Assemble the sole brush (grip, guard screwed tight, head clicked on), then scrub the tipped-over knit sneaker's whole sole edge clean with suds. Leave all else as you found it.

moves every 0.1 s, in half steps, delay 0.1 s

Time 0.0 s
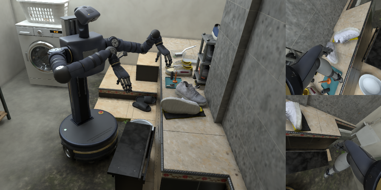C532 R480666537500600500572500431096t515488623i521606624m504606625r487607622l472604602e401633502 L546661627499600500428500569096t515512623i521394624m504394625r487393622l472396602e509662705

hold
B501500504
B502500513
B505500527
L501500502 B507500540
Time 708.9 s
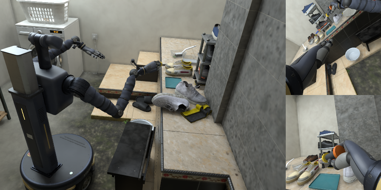C532 R537669635558531575568430477011t519532624i523565626m506553624r490543556l478541551e467725550 L400687678520598498402520508029t556396574i527356597m504347602r482355597l460377585e303680653

B495500513
B496500512
B496500510
Rt503532486 B497500507
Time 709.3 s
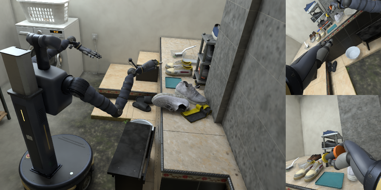C532 R532669641555531578569430479011t517532624i523565626m506553624r490543556l478541551e465725552 L393687678520598499402520504029t556396574i527356597m504347602r482355597l460377585e297680649

B498500504
hold
B500500501
B499500503
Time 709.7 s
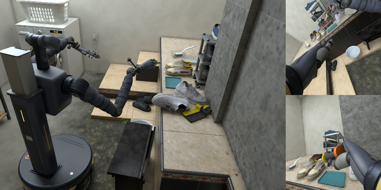C532 R530669642554531579569430480011t516533624i523564626m506554624r490543556l478541551e464725553 L390687678520598499402520502029t556396574i527356597m504347602r482355597l460377585e295680647

B498500506
B497500509
B496500511
B495500513
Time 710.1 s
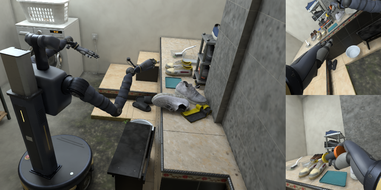C532 R528669644552531579569430481011t515533624i523564626m506554624r490543556l478541551e464725554 L388687678520598499402520501029t556396574i527356597m504347602r482355597l460377585e293680645

B494500514
B494500516
B494500517
B494500517
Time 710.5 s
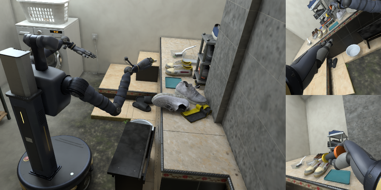C532 R522669649549531582570430484011t515533624i523564626m506554624r490543556l478541551e462725556 L381687677520598500402520497029t556396574i527356597m504347602r482355597l460377585e287680641

B494500516
B494500516
B494500516
B495500514
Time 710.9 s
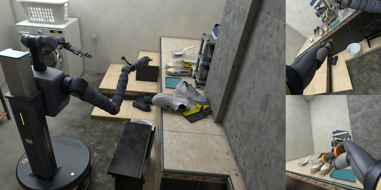C532 R515669655545531584571430488011t515533624i523564626m506554624r490543556l478541551e460725559 L373687675520598501402520492029t556396574i527356597m504347602r482355597l460377585e281680635

B495500512
B496500510
B497500508
B498500506
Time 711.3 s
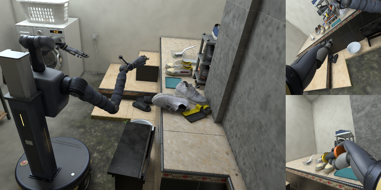C532 R509669660542531586571430491011t515533624i523564626m506554624r490543556l478541551e458725562 L366687674520598502403520488029t556396574i527356597m504347602r482355597l460377585e276680630

hold
B499500501
hold
B500500501
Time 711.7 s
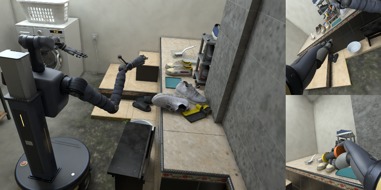C532 R508669661541531586571430492011t515533624i523564626m506554624r490543556l478541551e457725562 L364687674520598502403520487029t556396574i527356597m504347602r482355597l460377585e275680628

hold
B501500499
B503500498
B505500498
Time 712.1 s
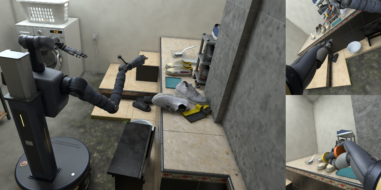C532 R507669661540531586571430492011t515533624i523564626m506554624r490543556l478541551e457725562 L364687674520598502403520487029t556396574i527356597m504347602r482355597l460377585e275680628

B506500498
Rt504531486i496470486m500499500 B507500497
B508500497
B509500497
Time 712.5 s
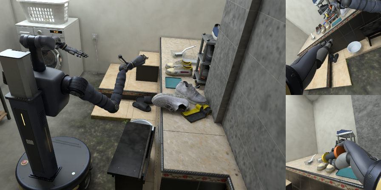C532 R509669663541531586571430491011t515533624i524564626m506554624r490543556l478541551e458725564 L365687676520598502403520487029t556396574i527356597m504347602r482355597l460377585e276680631

Rm500496498 B509500497
B510500496
Rt510530486 B510500496
B510500496
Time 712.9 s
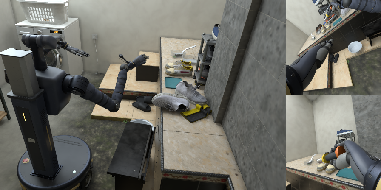C532 R511669665542531586571430491010t511533623i526562626m506555625r490543556l478541551e459725567 L368687680520598502403520488029t556396574i527356597m504347602r482355597l460377585e278680636

B510500497
B510500497
Rt511531486 B509500497
B507500498
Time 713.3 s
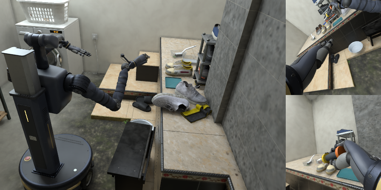C532 R513669668543531585571430490010t512533623i526563626m506555625r490543556l478541551e460725570 L370687684520598502403520489029t556396574i527356597m504347602r482355597l460377585e280680641

B506500498
B505500499
B504500499
hold
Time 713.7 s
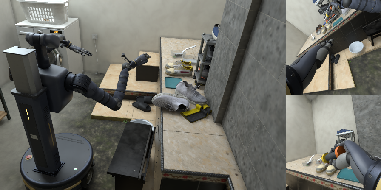C532 R515669670543531585571430489011t513533623i526563626m506555624r490543556l478541551e461725572 L372687687520598502403520490029t556396574i527356597m504347602r482355597l460377585e281680644

Rt511531486i493471486
B501500500
B503500499
Rt512532485 B505500499
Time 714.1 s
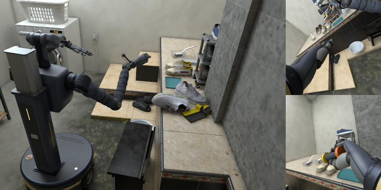C532 R515669670543531585571430489011t513533623i526563626m506554624r490543556l478541551e461725573 L372687687520598502403520490029t556396574i527356597m504347602r482355597l460377585e281680645

B506500498
B507500498
B508500497
B509500497
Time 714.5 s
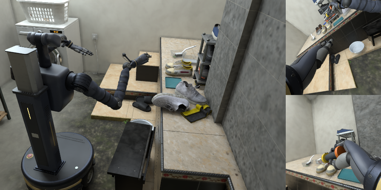C532 R516669672544531585571430489011t514533624i526563626m506554624r490543556l478541551e462725575 L373687690520598502402520490029t556396574i527356597m504347602r482355597l460377585e282680647

B509500496
B510500496
B510500496
B510500497
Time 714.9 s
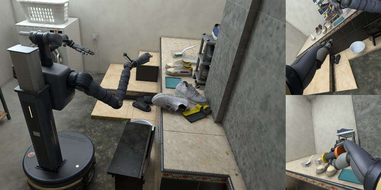C532 R518669674544531584571430488011t515533624i526563626m506554624r490543556l478541551e463725578 L376687693520598501402520491029t556396574i527356597m504347602r482355597l460377585e284680652

B510500497
B509500497
B508500497
B507500498
